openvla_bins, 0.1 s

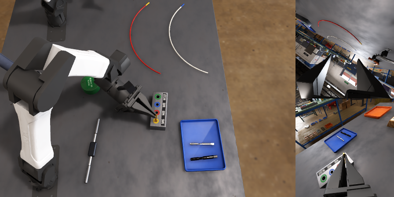R 16 47 826, 74 65 18, -56 74 -37, 4. L -113 -421 1006, 74 59 31, 21 -65 74, 75. Camera 828, 0 -46 -89

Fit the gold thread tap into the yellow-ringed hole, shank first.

128 129 131 127 128 128 5 128 128 128 128 128 128 255
